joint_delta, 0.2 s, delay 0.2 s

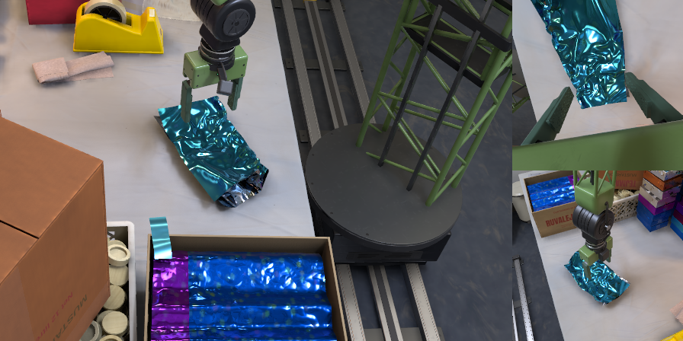R joints 6 65 123 3 -9 94, 688 -68 860, 2 -1 -100, 98 -21 2, 92. Torso joints 937. Base. Camera 1372 685 1821, -51 -44 -74, -75 65 13

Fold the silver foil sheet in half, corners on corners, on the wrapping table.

R441496484505513516500 B500500500
